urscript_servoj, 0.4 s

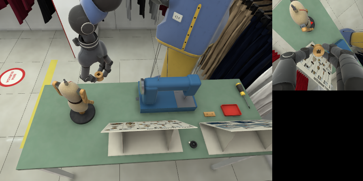R joints 138 12 -137 87 -68 49 -23, 821 -121 400, -6 -9 -99, -99 10 6, 24, tips 0 -24 176, 15 23 177, -15 24 178. Torso joints 629. Base. Camera 1094 238 904, -49 -30 -82, -55 83 3
servoj([2.4051, 0.2066, -2.3914, 1.5116, -1.1875, 0.8601, -0.3943])
rq_move(214)
set_thumb([0.000, -0.024, 0.176])
set_index([0.015, 0.023, 0.177])
set_middle([-0.015, 0.024, 0.178])
set_torso([0.629])
set_base([0.000, 0.000, 0.0000])

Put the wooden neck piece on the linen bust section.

servoj([2.3868, 0.2439, -2.4884, 1.3909, -1.2363, 0.8447, -0.8272])
rq_move(239)
set_thumb([0.000, 0.001, 0.165])
set_index([0.015, 0.004, 0.170])
set_middle([-0.015, 0.003, 0.170])
set_base([0.000, 0.000, -0.0001])
